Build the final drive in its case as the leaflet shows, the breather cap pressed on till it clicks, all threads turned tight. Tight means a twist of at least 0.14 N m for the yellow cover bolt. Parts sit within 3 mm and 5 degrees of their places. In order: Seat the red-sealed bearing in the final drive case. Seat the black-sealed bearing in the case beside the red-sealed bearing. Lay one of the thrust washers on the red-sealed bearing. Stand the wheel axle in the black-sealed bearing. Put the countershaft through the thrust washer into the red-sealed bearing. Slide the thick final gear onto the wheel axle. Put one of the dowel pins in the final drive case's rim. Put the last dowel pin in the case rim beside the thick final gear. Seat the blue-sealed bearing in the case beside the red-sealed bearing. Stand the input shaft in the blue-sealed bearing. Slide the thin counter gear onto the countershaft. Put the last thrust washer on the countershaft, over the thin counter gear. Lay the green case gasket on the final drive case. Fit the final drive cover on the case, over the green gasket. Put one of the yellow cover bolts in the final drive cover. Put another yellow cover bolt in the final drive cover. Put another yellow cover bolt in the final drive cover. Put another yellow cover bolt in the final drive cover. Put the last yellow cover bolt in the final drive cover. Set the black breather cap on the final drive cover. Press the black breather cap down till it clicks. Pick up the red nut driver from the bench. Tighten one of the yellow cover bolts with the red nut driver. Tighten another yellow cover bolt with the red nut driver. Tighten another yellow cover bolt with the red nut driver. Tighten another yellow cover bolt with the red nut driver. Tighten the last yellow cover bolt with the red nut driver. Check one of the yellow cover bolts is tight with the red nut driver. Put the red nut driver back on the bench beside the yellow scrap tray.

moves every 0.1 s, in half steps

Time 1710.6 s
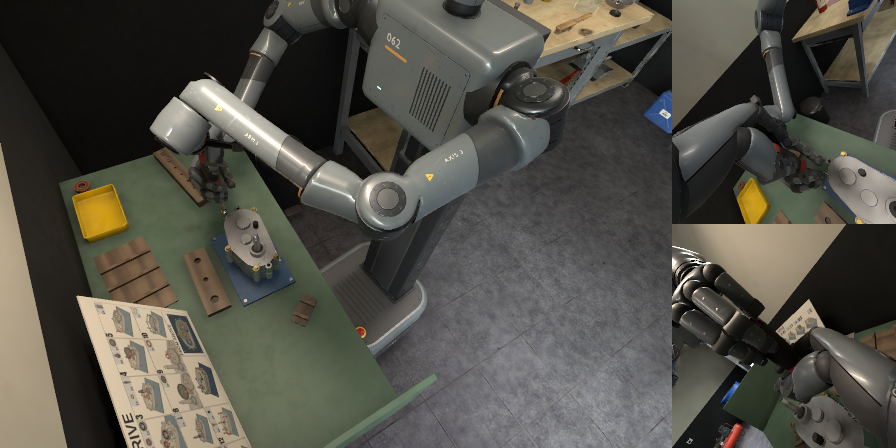C555 R458683396576500435435501424006t517536623i525559625m506557624r486558621e483647509 L453669400500600501507501400018t519470623i525438624m506433625r487459560e533623342

Lt499500500i500499500m500500499
Ri500497499 Lt499501500i500498500m500499500
Ri500497499 Lt499502500i500497500m500499499
Ri500497499 Lt499504500i500496500m500498500
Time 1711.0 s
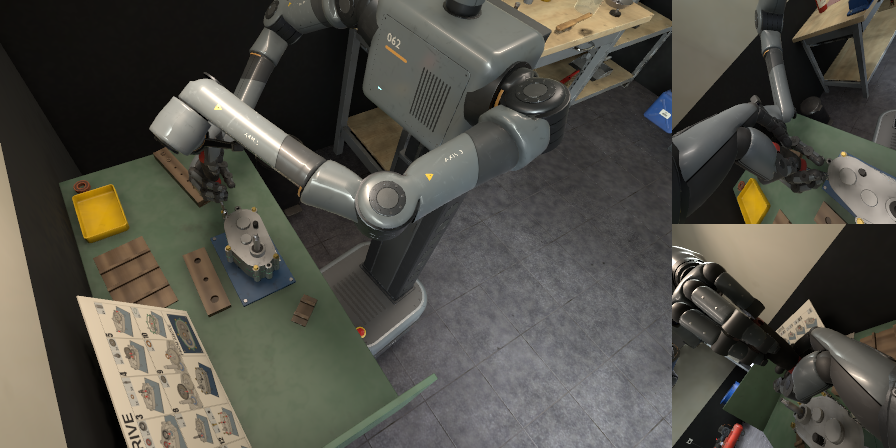C555 R457683396576500435435501424005t517536623i524558625m506557624r486558621e483647509 L453669400500600501507501400021t520471623i525437624m506431625r487459558e533623342

L500502498498474500500t497511500i501489500m500492499r500501504
L500502498498430500500t497513500m500492499r500501506
Ri500498500 L502500500500404502500t497509500i501492500m500493499e551524442
Ri500500501 L504498502502400502500t499503500m500498500r500500505
